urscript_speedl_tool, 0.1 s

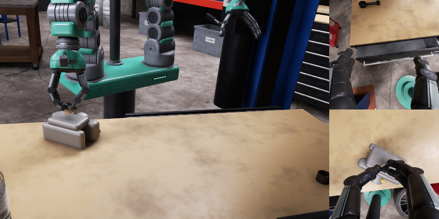R -237 371 776, 4 95 -31, -98 -1 -17, 12, tips 0 -15 145, 12 14 147, -12 14 147. L 319 231 1242, 9 72 -69, -100 4 -8, 126, tips 0 75 145, 12 -74 147, -12 -74 147. Camera 1350, 3 43 90, 100 -8 0

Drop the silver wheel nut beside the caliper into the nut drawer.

speedl(in_tool([-0.039, -0.080, -0.114, 0.01, 0.00, -0.04]), a=5) # right
rq_move(255) # right
set_thumb([0.000, 0.011, -0.006]) # right
set_index([0.000, 0.000, 0.000]) # right
set_middle([0.000, 0.000, 0.000]) # right
speedl(in_tool([0.000, 0.000, 0.000, 0.00, 0.00, 0.00]), a=5) # left
rq_move(0) # left
set_thumb([0.000, 0.000, 0.000]) # left
set_index([0.000, 0.000, 0.000]) # left
set_middle([0.000, 0.000, 0.000]) # left
